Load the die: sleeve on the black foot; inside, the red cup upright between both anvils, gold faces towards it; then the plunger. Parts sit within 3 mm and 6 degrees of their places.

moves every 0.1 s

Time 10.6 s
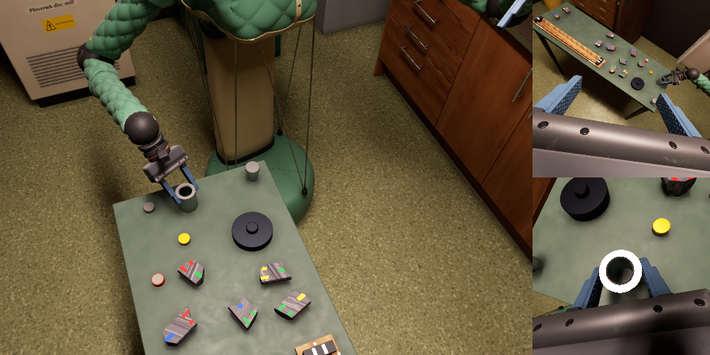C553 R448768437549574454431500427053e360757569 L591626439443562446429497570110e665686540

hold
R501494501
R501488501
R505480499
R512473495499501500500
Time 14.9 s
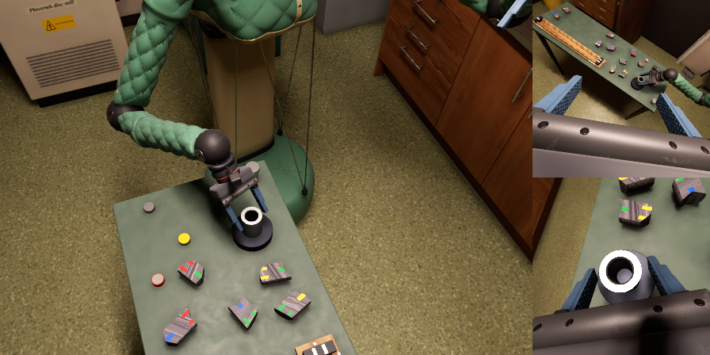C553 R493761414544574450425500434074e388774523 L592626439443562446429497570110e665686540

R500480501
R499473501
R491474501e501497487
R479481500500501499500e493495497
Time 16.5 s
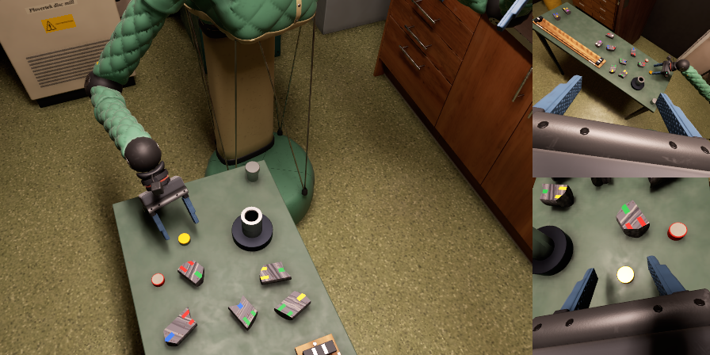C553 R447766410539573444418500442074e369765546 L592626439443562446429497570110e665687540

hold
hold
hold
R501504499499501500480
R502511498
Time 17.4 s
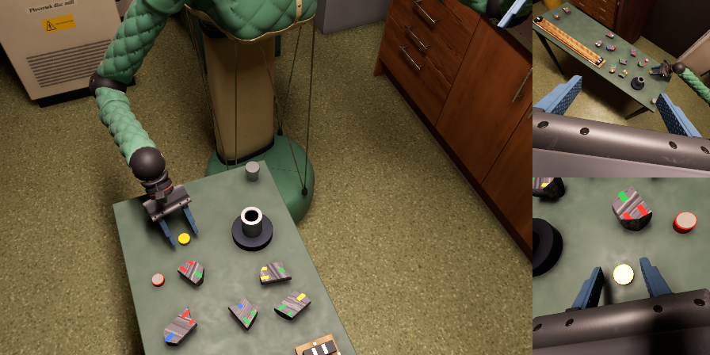C553 R448775408539573443418500443054e371767549 L592626439443562446429497570110e665686540

R500504501
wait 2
R500498502
R500498502500500500470
hold
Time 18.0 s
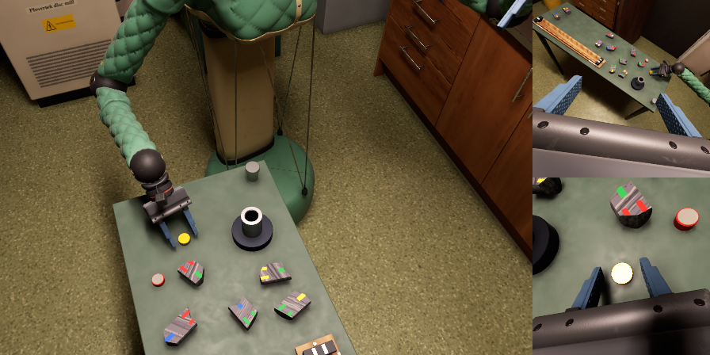C553 R447776408539573443418500443054e371768549 L592626439443562446429497570110e665686540

hold
hold
hold
hold
R500497501500500500492
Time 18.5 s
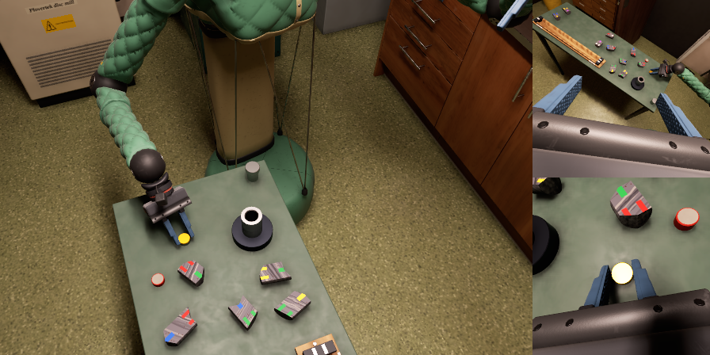C553 R447776408539573443418500443031e371768549 L591626439443562446429497570110e665686540

R501491501
R501483501
R503471502500499500500
R507461502
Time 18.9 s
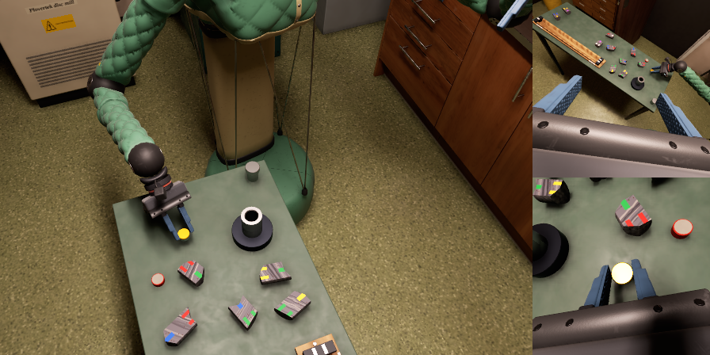C553 R448768408539573444418500443031e370767547 L591626439443562446429497570110e665686540

R516456503500498500500e501498472
R526456504500497500500
R536464505499496500500
R544473507499496500500
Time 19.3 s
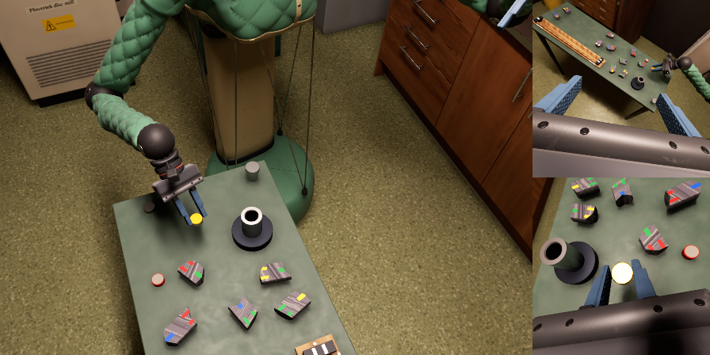C553 R461752410541573445421499439031e371766535 L592626439443562446429497570110e665686540

R550483508500497500500
R552490508500497500500
R549495507500497499500
R545497507500497499500e530512477
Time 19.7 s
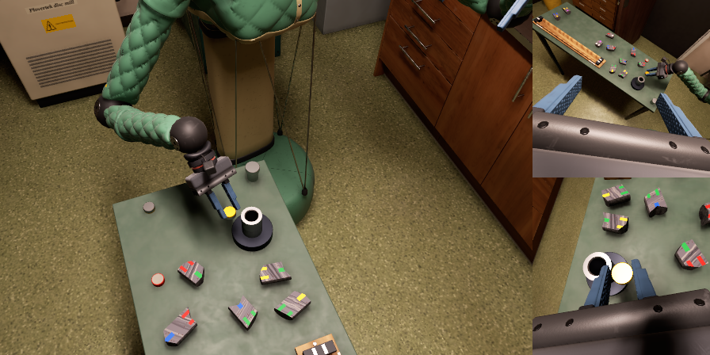C553 R482749412544573447423500436031e380769523 L592626439443562446429497570110e665686540

R537499507e527511481
R528501506500498500500e521508486
R518503504
R510504502
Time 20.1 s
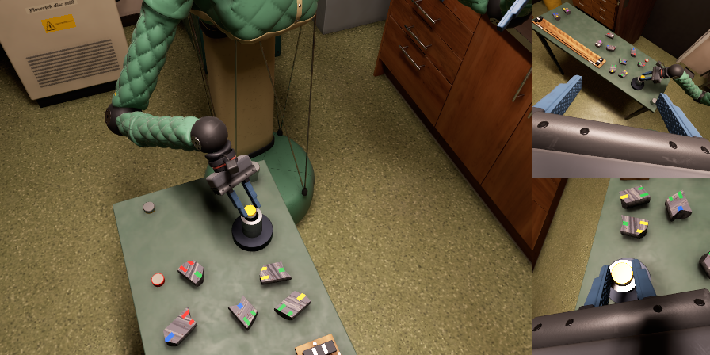C553 R492750414545573448425500434031e388773518 L592626439443562446429497570110e665686540

R504503502
hold
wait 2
R500501501
R500503501
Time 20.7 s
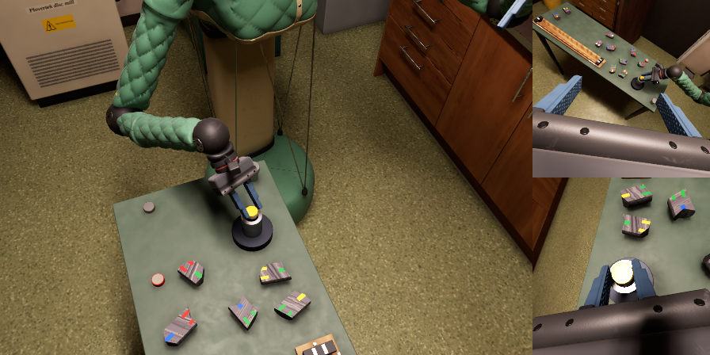C553 R493752414545573448425500434031e389773519 L592626439443562446429497570110e665686540

R500504501
R500503501
R500503502
R500503502
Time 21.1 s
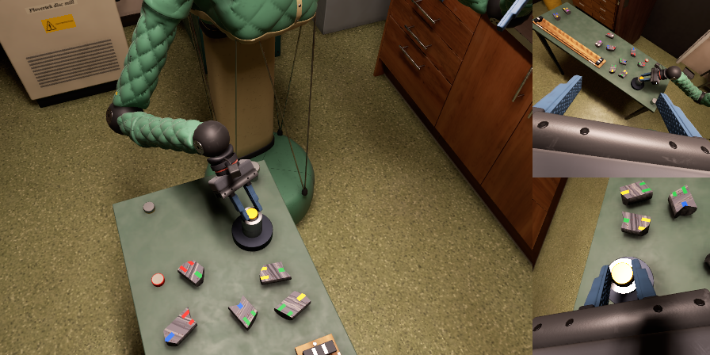C553 R493754414545573448425500434031e389774520 L592626439443562446429497570110e665686540

hold
hold
hold
R500498501500500500523
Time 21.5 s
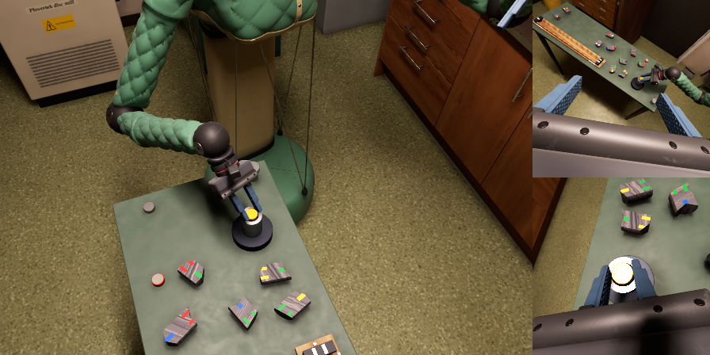C553 R493755414545573448425500434031e389774521 L592626439443562446429497570110e665686540

hold
hold
hold
hold
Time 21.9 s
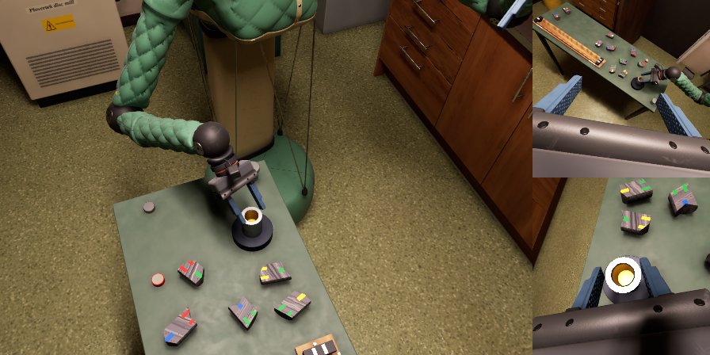C553 R493755414545573448425500434054e389774520 L592626439443562446429497570110e665686540

R499494501
R497490499
R488490494499501500500
R477494489499502500500
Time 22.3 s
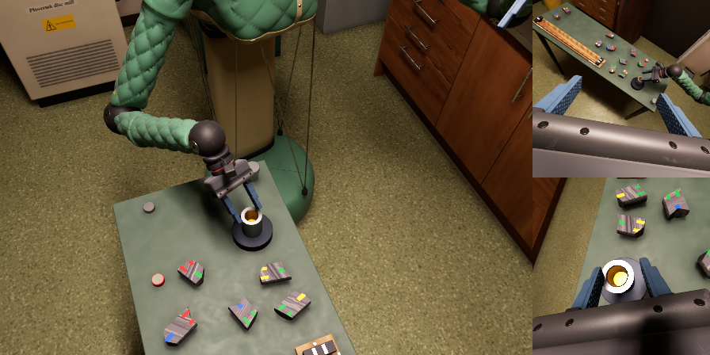C553 R489752412544573447424499435054e387773519 L592626439443562446429497570110e665686540

R466499484500503500500
R458502479500503500500e485492503
R456504478499504499500
R455506477499505499500
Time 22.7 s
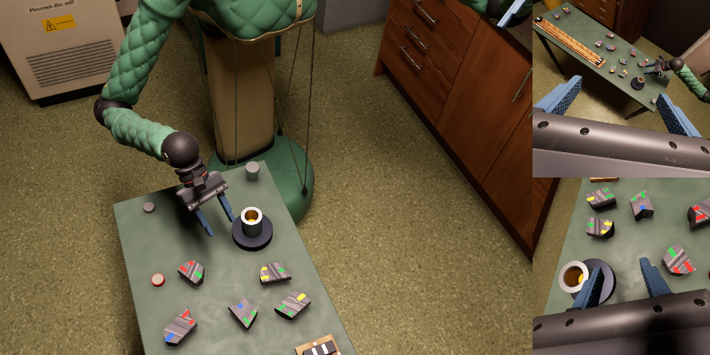C553 R472754403542572445421500439054e380769522 L591626439443562446429497570110e665686540

R455507477499505500500
R455507477500504500500
R455508477500505500500
R456508477499505500500e493496500
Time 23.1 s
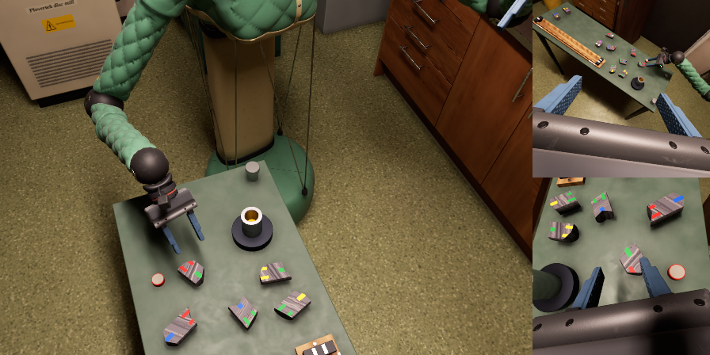C553 R455757393540572443417501444054e373765525 L592626439443562446429497570110e665686540

R456510477499504500500e495497500
R460510479499504500500
R466510482
R474511485499503501500
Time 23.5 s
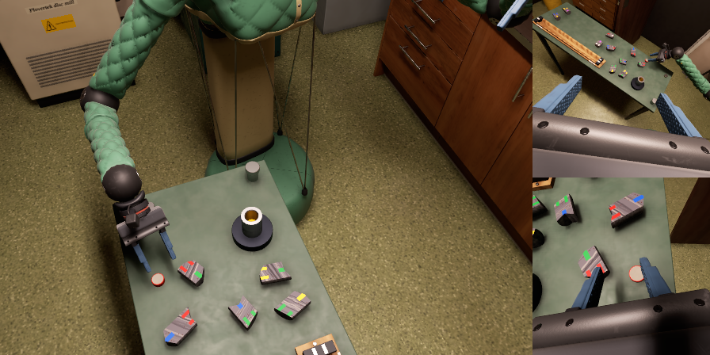C553 R436763383537571440415500448054e370764527 L591626439443562446429497570110e665686540

R485510490
R494509495500501500500
R498505499
hold
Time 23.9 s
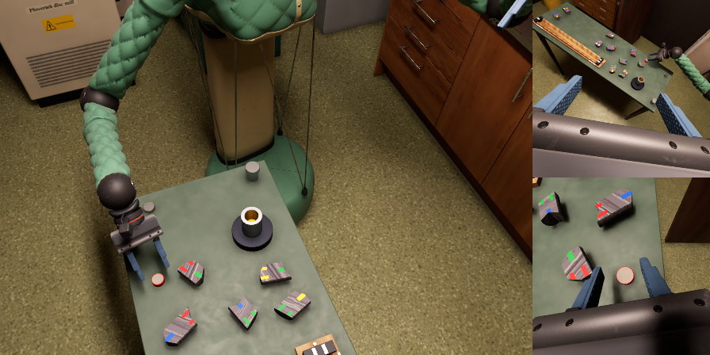C553 R433767380536571440414500449054e370764527 L592626439443562446429497570110e665686540

hold
hold
R501504500
R502511499
R502516499
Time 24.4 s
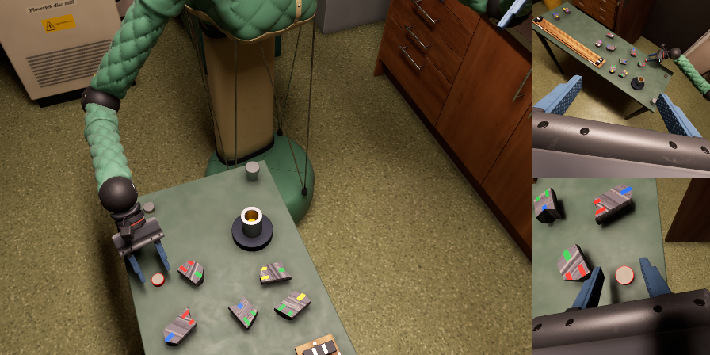C553 R434770380536571439414500449054e370764527 L591626439443562446429497570110e665686540

R501517500
R500514501
R501509501
R501504502
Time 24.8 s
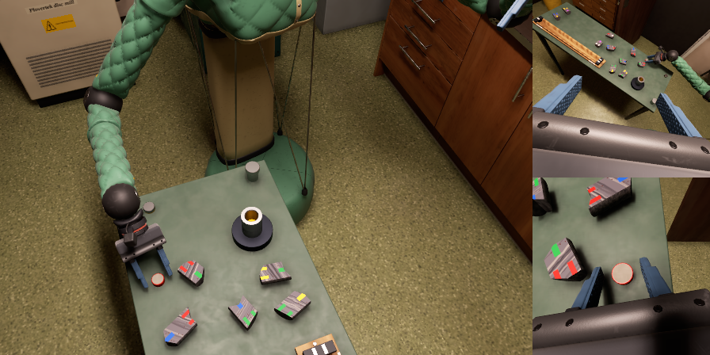C553 R434776379536571439414500449054e372765529 L591626439443562446429497570110e665686540

hold
hold
R500498501
R500498501500500500474
hold
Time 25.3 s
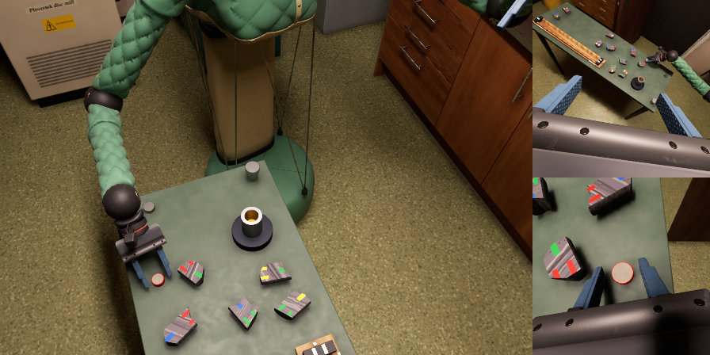C553 R434776380536571440414500449039e372765529 L592626439443562446429497570110e665686540

R500498501
hold
R500497501
R500490501500500500496
R502481502
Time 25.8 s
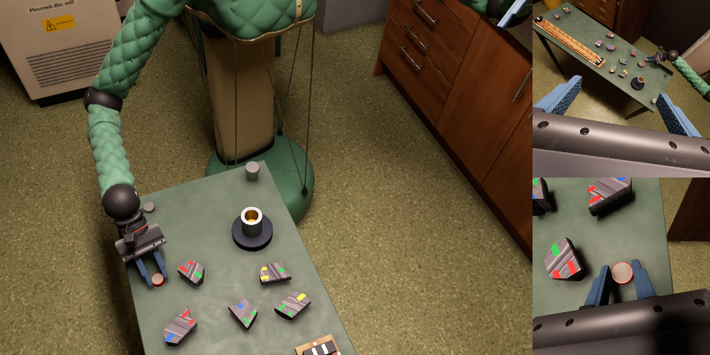C553 R434775379536571440414500449030e372765528 L591626439443562446429497570110e665686540

R507469505500499500500
R514461509500498500500e499495485
R524459516500496500500e501497485
R535463521500496500500
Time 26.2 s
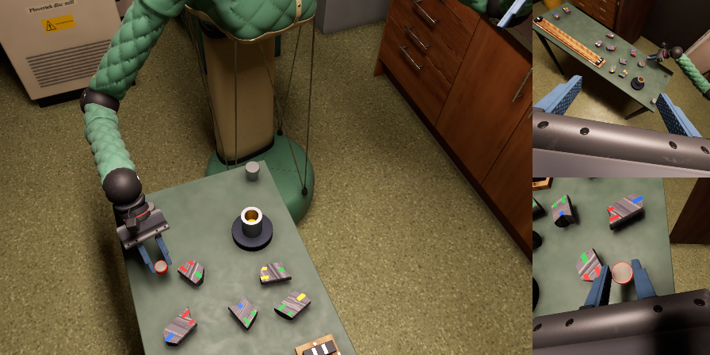C553 R439761383537571441415500447030e370763525 L591626439443562446429497570110e665686540

R542471525500496500500
R546479528500495500500
R547486529500495500500
R549489530500495500500e518510491
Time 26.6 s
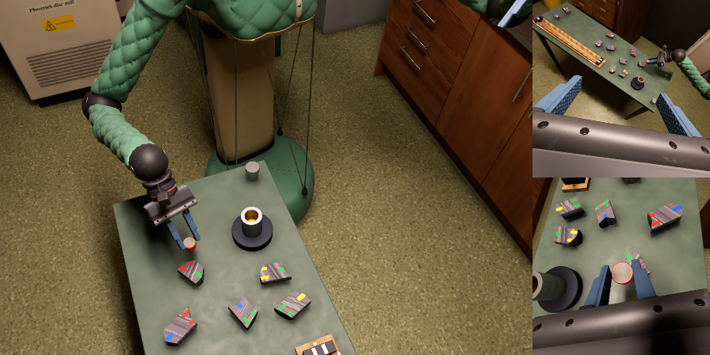C553 R458752394540572443419500442030e373764522 L592626439443562446429497570110e665686540

R551492531500495500500
R550493530500495499500
R546494528500496499500
R543496526500497500500
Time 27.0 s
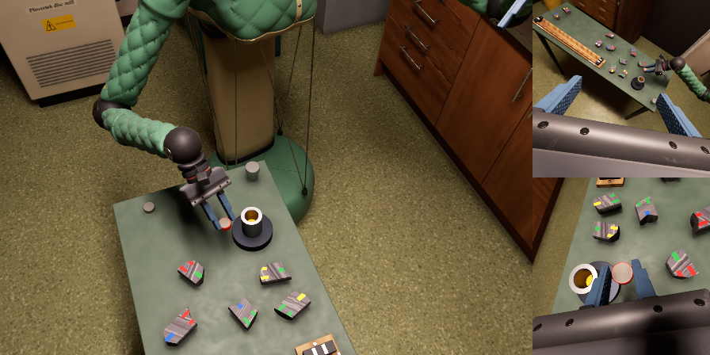C553 R479750406544571446423500437030e381769520 L592626439443562446429497570110e665686540

R537498523500497500500
R529500518
R519503513
R510504508500499500500e511506500
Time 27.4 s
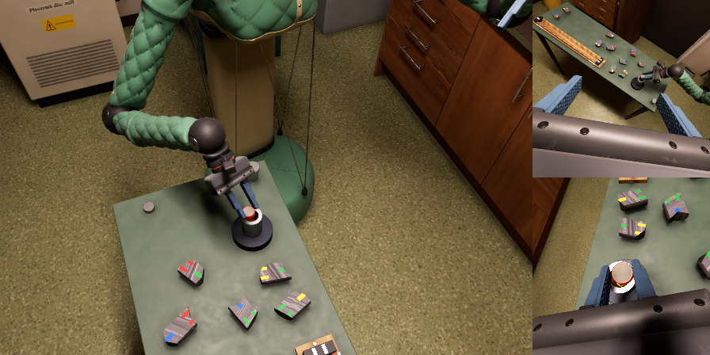C553 R492750413546571447424500435030e387772519 L592626439443562446429497570110e665686540

R504502504
R501500502
hold
hold
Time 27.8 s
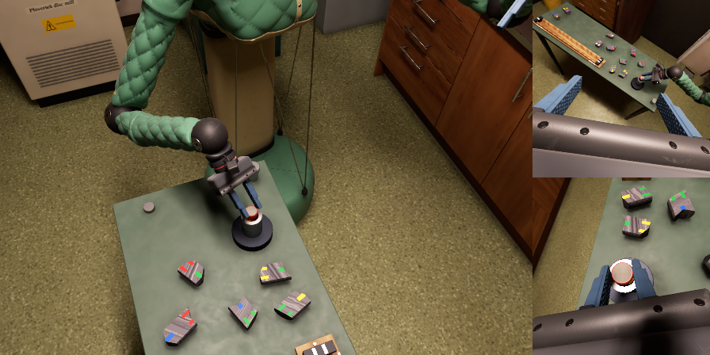C553 R493751414546572447425500434030e388773520 L591626439443562446429497570110e665686540

hold
R500500501
R500502501
R500504501
R500504501
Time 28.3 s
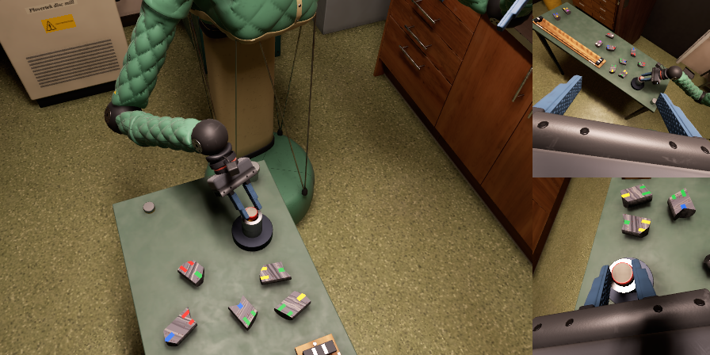C553 R493753414546572447425500434030e388773520 L592626439443562446429497570110e665686540

R500503501
R500503501
hold
hold
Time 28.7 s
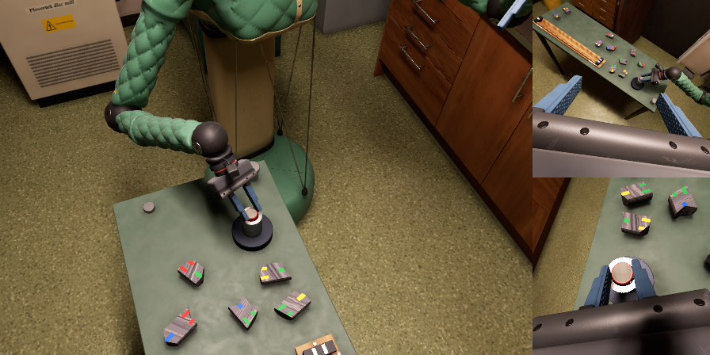C553 R493754414546571447425500434030e387773521 L592626440443562446429497570110e665686540

hold
hold
R500499501499500500523
hold
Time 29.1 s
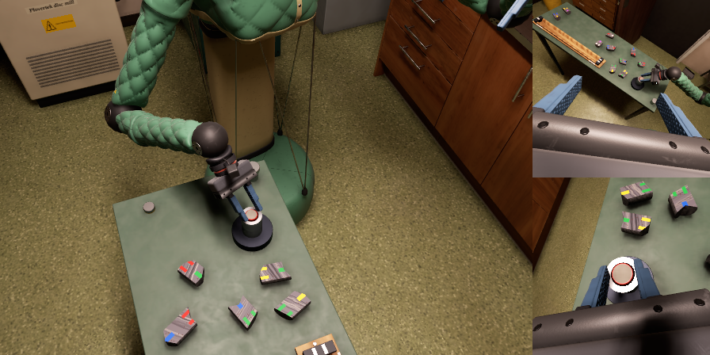C553 R493755414546571447425500434047e387773522 L592626439443562446429497570110e665686540

hold
R501498502
R500497502
R499493502
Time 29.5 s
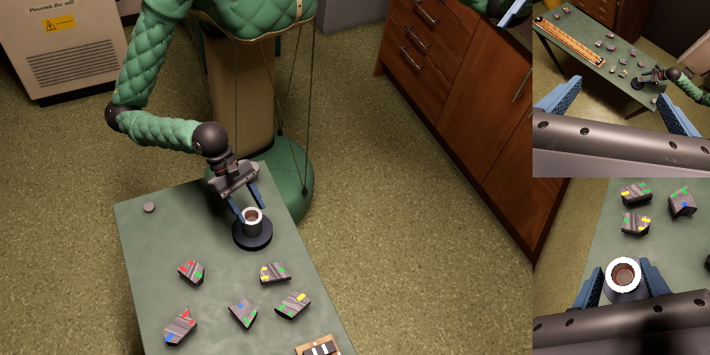C553 R493754414546571447425500434053e387773522 L592626439443562446429497570110e665686540

R495490503500501500500
R483491506500502500500
R471494510500503500500
R459498514500505500500
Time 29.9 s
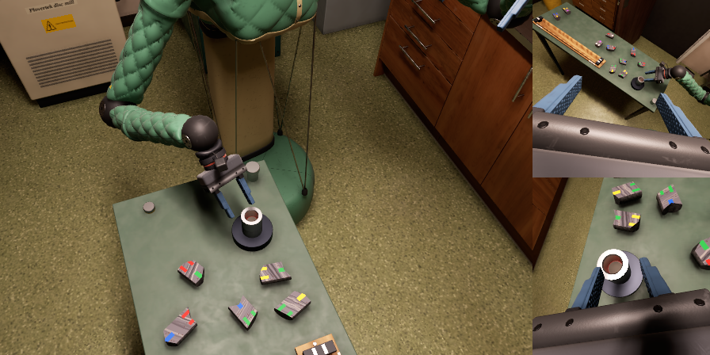C553 R484751417544571446423500437053e383772525 L592626439443562446429497570110e665686540

R450502517501506500500
R447505517501507501500
R448506516500508501500e483493542
R447507517500509501500e486494546
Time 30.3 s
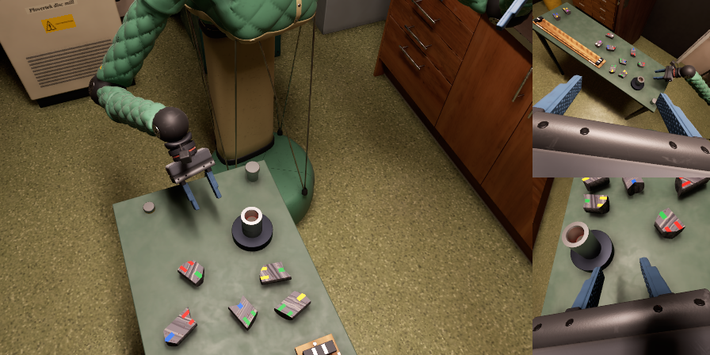C553 R461754423538572442416500445053e372767544 L591626440443562446429497570110e665686540

R448508517501509501500e488492545
R447508516501508501500
R447509516501508501500
R448511516500508501500
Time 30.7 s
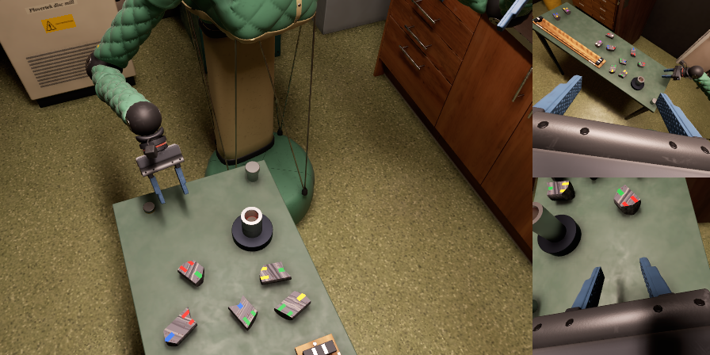C553 R438758430530573439410500456053e366762565 L591626439443562446429497570110e665686540

R450511515500507500500
R457512513500506500500
R465513510500505501500
R478512506500503501500
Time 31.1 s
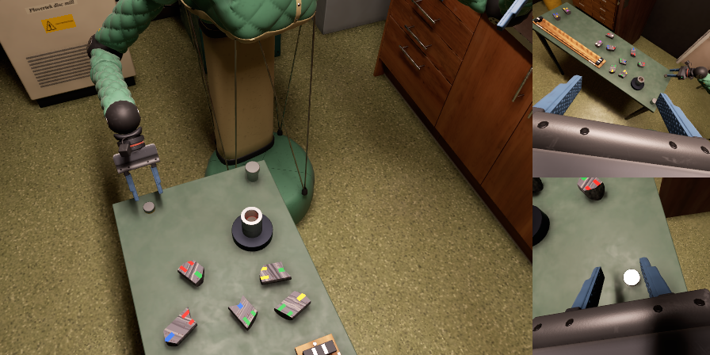C553 R422763434525573437407500463053e365758582 L591626440443562446429497570110e665686540

R490510502
R497506501
R500501501500501500500
hold
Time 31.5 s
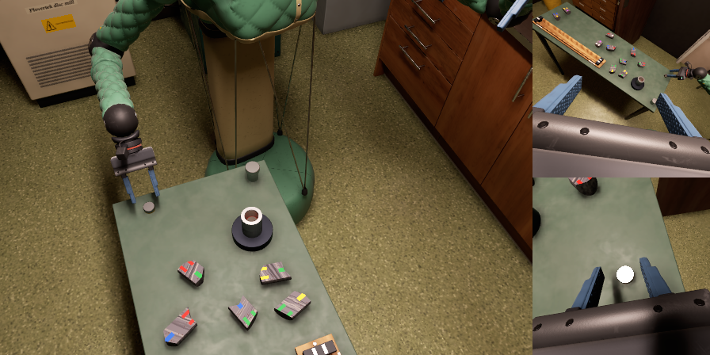C553 R420767435524574437407500464053e365758585 L591626439443562446429497570110e665686540

hold
R500505500
R501512498
R501516498
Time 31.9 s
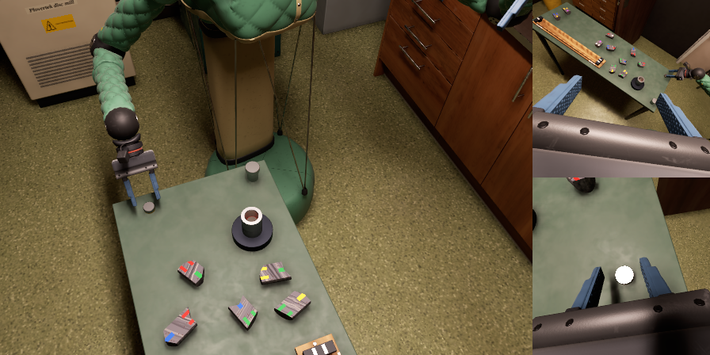C553 R420770434524573437407500464053e366759585 L591626440443562446429497570110e665686540

R501517499
R501514501
R501509502
R500504502
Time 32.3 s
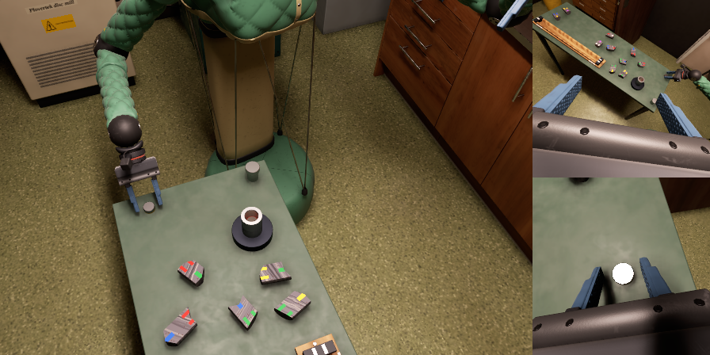C553 R420776433524574437407500464053e369760586 L591626439443562446429497570110e665686540

R500500501
R500499501
hold
R500498501500499500470
hold
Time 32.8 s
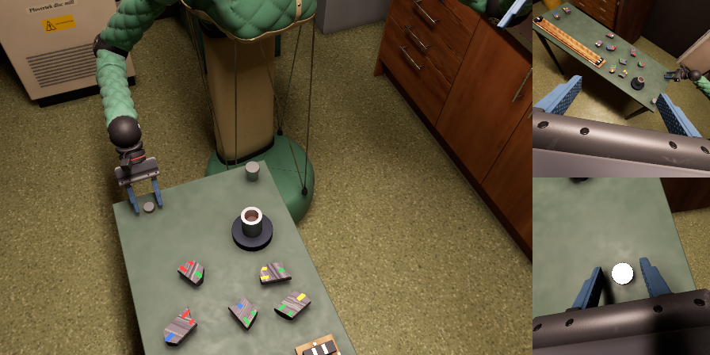C553 R420776433525574437407500463052e368760586 L592626439443562446429497570110e665686540

R500498501500500500500
hold
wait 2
R500497502500500500493
R501492502
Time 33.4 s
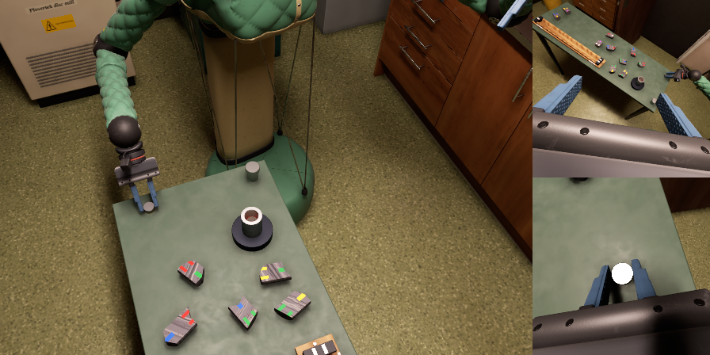C553 R420776433525574437407500464030e368760586 L592626439443562446429497570110e665686540

R502483501
R507472499500498500500
R514464498500496500500e486497473
R525462494500495500500e487500462
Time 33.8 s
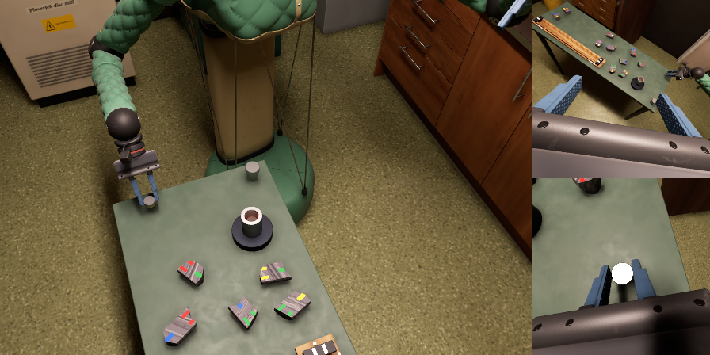C553 R423766433526574438408500461030e365758581 L592626440443562446429497570110e665686540

R537465491500494500500
R545471489500493500500
R548478489500493500500
R550484488499493500500
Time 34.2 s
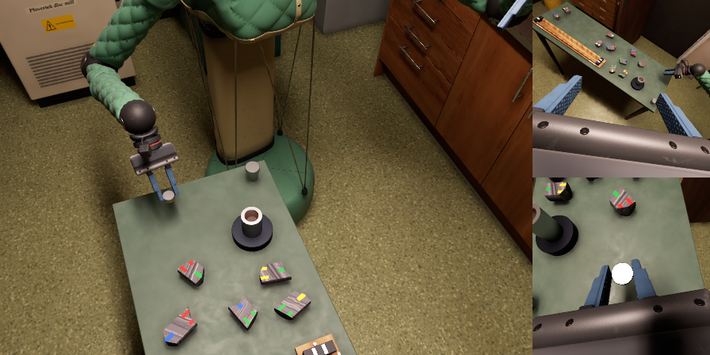C553 R441755428532574441412500453030e363761561 L592626439443562446429497570110e665687540

R552487488499493500500
R552490488500492500500
R552492488500492499500
R552493488500493499500
